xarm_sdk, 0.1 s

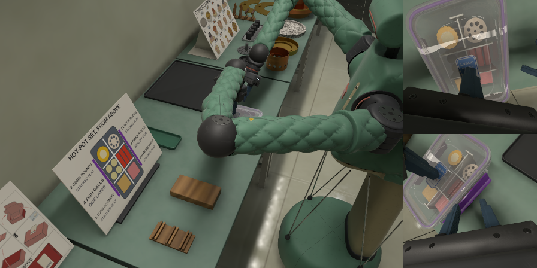R 577 -111 920, 26 52 -81, 73 -66 -19, 40. L 588 9 923, 0 0 -100, -57 -82 0, 0. Base. Camera 408 1195 1863, 19 -72 -67, -97 -26 0
right.set_servo_cartesian([577.2, -110.6, 919.6, -167.0, -33.4, 40.8])
right.set_gripper_position(309)
left.set_servo_cartesian([588.5, 8.7, 923.1, -180.0, 0.2, -34.7])
left.set_gripper_position(0)
base.move(0.0, 0.0, 0.0)

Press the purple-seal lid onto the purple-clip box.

right.set_servo_cartesian([576.8, -114.4, 916.1, -167.3, -39.0, 48.4])
left.set_servo_cartesian([588.1, 8.9, 914.7, -180.0, 0.1, -34.6])
